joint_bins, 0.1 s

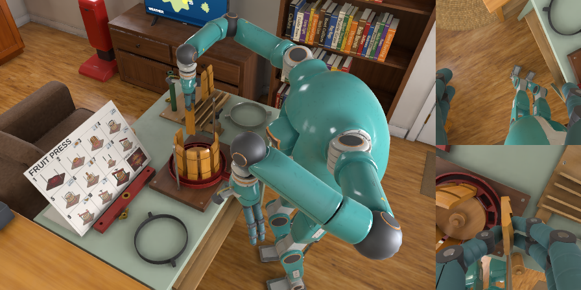R joints 89 74 -64 109 -82 95 -23, 441 -255 225, 0 -3 -100, -20 -98 3, 5, tips 0 -13 144, 12 9 146, -12 9 146. L joints 100 98 -59 112 -64 107 -28, 359 358 368, 1 -1 -100, 34 -94 1, 126, tips 0 75 145, 12 -74 147, -12 -74 147. Torso joints 472. Base. Camera 490 851 1129, -10 -69 -71, -99 14 0

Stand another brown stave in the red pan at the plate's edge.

131 117 128 124 126 131 109 0 128 128 128 128 128 128 128 128 128 128 128 128 128 128 128 128 255 128 128 128 128 128 128 128 128 128 128 128 128 128
